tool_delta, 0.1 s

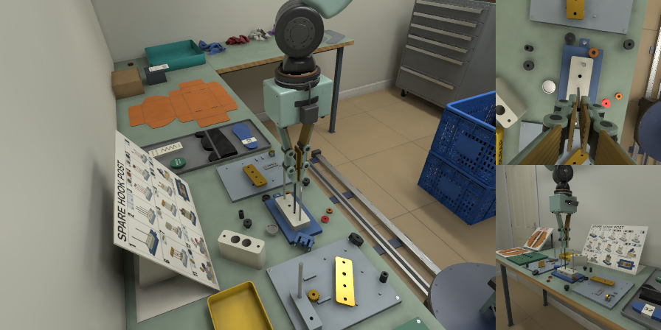R 80 475 572, 0 100 0, 93 0 36, 4. Base. Camera 647, -5 61 79, 100 8 0

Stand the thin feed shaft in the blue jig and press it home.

R500500508500500500496 B500500500
